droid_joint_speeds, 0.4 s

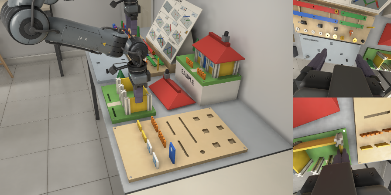R joints -29 2 -20 99 23 -69 -2, 209 -154 65, 0 0 -100, -1 -100 0, 5. L joints -22 -1 5 117 6 -94 -11, 299 280 196, 0 0 -100, 0 -100 0, 94. Torso joints 686. Base. Camera 2 -941 611, 24 80 -55, 95 -30 -1

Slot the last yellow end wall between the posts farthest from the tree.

[0.00, 0.00, 0.00, 0.00, 0.00, 0.00, 0.00, 0.82, 0.00, 0.00, 0.00, 0.00, 0.00, 0.00, 0.00, 0.00, 0.000, 0.000, 0.000, 0.000]
